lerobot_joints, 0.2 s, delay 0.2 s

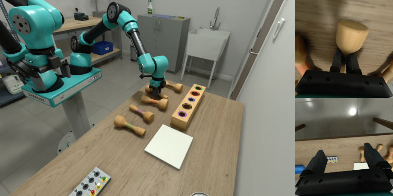R joints -2 8 115 -23 60 15, 477 -361 250, 0 0 -100, 0 100 0, 94. L joints -17 57 80 -25 51 24, 727 62 17, 1 -1 -100, 17 99 -1, 15. Camera 980 -654 524, -33 74 -59, 90 42 4
{"right_j1.pos": -2.3, "right_j2.pos": 8.1, "right_j3.pos": 114.8, "right_j4.pos": -23.3, "right_j5.pos": 60.1, "right_j6.pos": 14.5, "right_grip.pos": 100, "left_j1.pos": -17.4, "left_j2.pos": 57.5, "left_j3.pos": 79.8, "left_j4.pos": -24.5, "left_j5.pos": 51.1, "left_j6.pos": 24.3, "left_grip.pos": 16}

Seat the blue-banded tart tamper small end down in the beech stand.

{"right_j1.pos": -2.3, "right_j2.pos": 8.1, "right_j3.pos": 114.8, "right_j4.pos": -23.3, "right_j5.pos": 60.1, "right_j6.pos": 14.6, "right_grip.pos": 100, "left_j1.pos": -17.6, "left_j2.pos": 56.5, "left_j3.pos": 78.9, "left_j4.pos": -22.6, "left_j5.pos": 52.4, "left_j6.pos": 24.3, "left_grip.pos": 0}
